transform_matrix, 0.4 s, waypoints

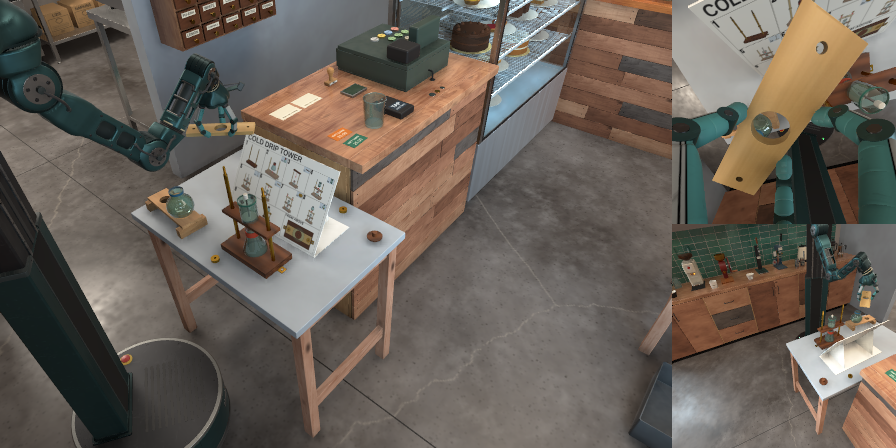R 450 306 380, 1 1 -100, -26 -96 -1, 69, tips 0 -49 152, 34 20 152, -34 20 151. Base. Camera 423 -1113 1181, 20 72 -66, 96 -29 -3
matrix: 0.965 -0.264 0.007 0.450 -0.264 -0.965 0.006 0.306 0.005 -0.008 -1.000 0.380; gripper: 0.069; thumb: 0.000 -0.049 0.152; index: 0.034 0.020 0.152; middle: -0.034 0.020 0.151
base: 0.000 0.000 0.000

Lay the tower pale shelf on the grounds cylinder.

matrix: 0.734 -0.679 0.011 0.461 -0.679 -0.734 0.001 0.168 0.008 -0.008 -1.000 0.375; gripper: 0.054; thumb: 0.000 -0.026 0.148; index: 0.028 0.005 0.149; middle: -0.028 0.005 0.148
